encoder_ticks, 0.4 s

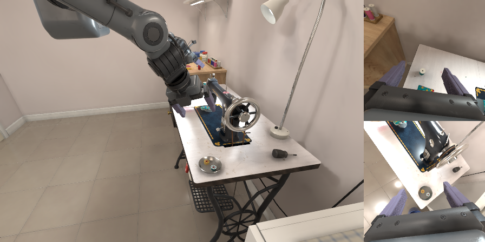R joints 39 98 -70 118 -28 1 -141, 406 -429 985, 47 30 -83, 85 -42 32, 94. L joints 30 55 -45 96 -24 -43 -95, 628 371 952, 74 9 -67, 12 -99 0, 94. Torso joints 502. Base. Camera 276 -932 1238, 13 86 -50, 98 -17 -3
2496,3166,1255,3395,1733,2059,445,94,2390,2676,1533,3135,1773,1556,966,94,502,0,0,2048

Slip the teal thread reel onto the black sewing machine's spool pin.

2506,3173,1256,3402,1724,2062,450,94,2393,2678,1541,3142,1758,1552,974,94,457,0,0,2048
